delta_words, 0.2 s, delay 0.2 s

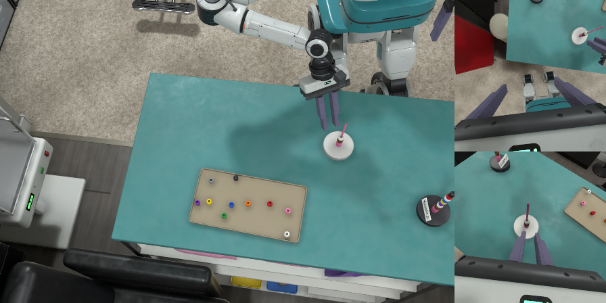R 213 1313 630, 17 86 -47, -94 0 -35, 24. L 529 1085 771, 0 100 0, -99 0 -14, 128. Base. Camera 2194, -6 92 39, 100 6 0

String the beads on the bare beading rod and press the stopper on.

R left 88 up 4 near 11 cw 9 L right 0 tipaway 0 B500500500
